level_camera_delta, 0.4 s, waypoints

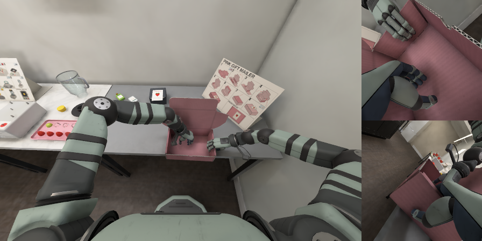R 172 627 278, -30 95 2, -95 -30 5, 10, tips 13 30 102, 17 52 104, 3 53 104, -11 54 101. L 22 633 327, -24 97 -3, -96 -25 -12, 35, tips 13 -16 105, 18 -63 105, 3 -63 105, -11 -64 103. Base. Head 0 52. Camera 1454, 0 79 61, 100 0 0

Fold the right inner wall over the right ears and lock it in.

R495503501499500474490t505532482i500482493m500490496r500497500 L496506499500500502503t500499500i500494501m500500500
